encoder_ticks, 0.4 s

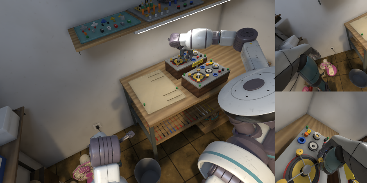R joints 150 54 -115 85 81 -115 139, 763 -521 141, 0 0 -100, -44 -90 0, 13, tips 18 42 152, 35 75 154, 9 75 155. L joints 38 82 41 129 88 -98 33, 513 456 292, 0 0 -100, -100 0 0, 119, tips 21 14 152, 30 -130 154, 6 -130 154. Torso joints 272. Base. Camera 130 503 944, 59 -42 -69, -69 -71 -16
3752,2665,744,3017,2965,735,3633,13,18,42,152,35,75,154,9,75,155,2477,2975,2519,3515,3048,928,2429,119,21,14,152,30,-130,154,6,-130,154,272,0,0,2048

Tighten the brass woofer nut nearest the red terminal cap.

3752,2666,745,3016,2966,735,3634,21,18,36,152,35,82,154,9,82,155,2477,2975,2519,3515,3048,928,2429,119,21,14,152,30,-130,154,6,-130,154,272,0,0,2048
